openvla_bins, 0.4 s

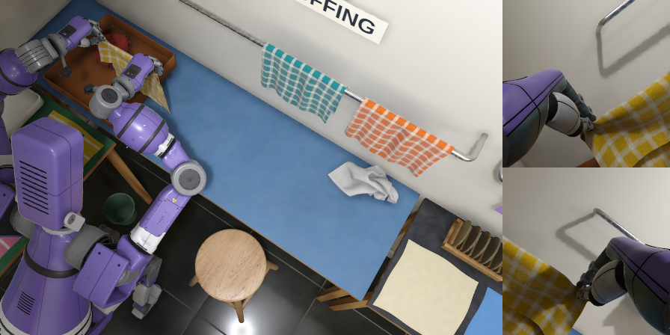R -297 -292 1205, 24 -13 96, 42 -88 -22, 0, tips 15 39 125, 21 50 126, 3 48 126, -12 47 121. L -462 -398 1241, 29 -11 95, -49 84 24, 0, tips 13 -41 124, 21 -49 125, 2 -50 126, -13 -47 122. Base. Camera 2126, 1 -35 -93

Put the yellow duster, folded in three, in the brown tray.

92 109 134 128 126 125 1 128 128 128 128 128 128 128 128 128 128 128 128 92 109 134 128 128 128 1 128 128 128 128 128 128 128 128 128 128 128 128 128 128 128
